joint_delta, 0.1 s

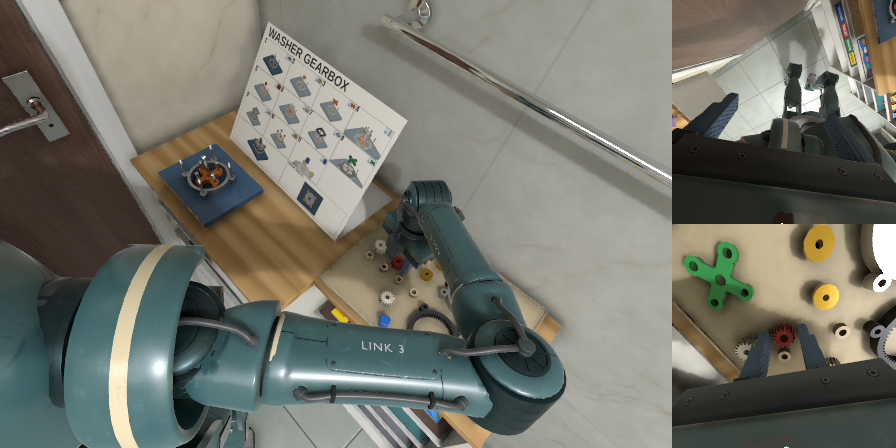R joints 92 99 -109 103 -95 73 -115, 310 -536 26, 1 0 -100, -87 -50 0, 35. L joints 167 54 -110 109 -33 115 -119, 240 243 453, 0 0 -100, 0 -100 0, 110. Torso joints 372. Base. Camera -56 -344 679, 57 -7 -82, -2 -100 8

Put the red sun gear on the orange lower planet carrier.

R498499498500499495502500 B500500500
